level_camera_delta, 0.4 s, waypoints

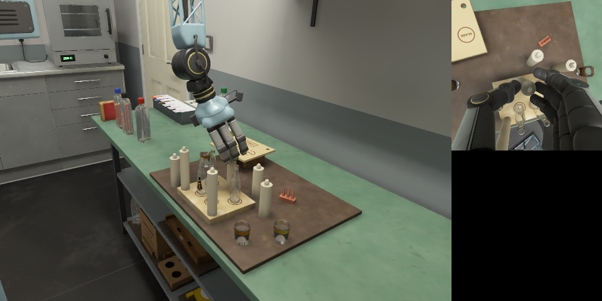R 24 384 870, 41 91 3, 32 -11 -94, 24, tips 0 -23 176, 30 20 177, 0 24 179, -30 18 177. Base. Camera 550, 1 40 92, 100 -2 0

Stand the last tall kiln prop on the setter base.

R500506502500499500486t500503499i500500500m500494498r500501500 B500500500
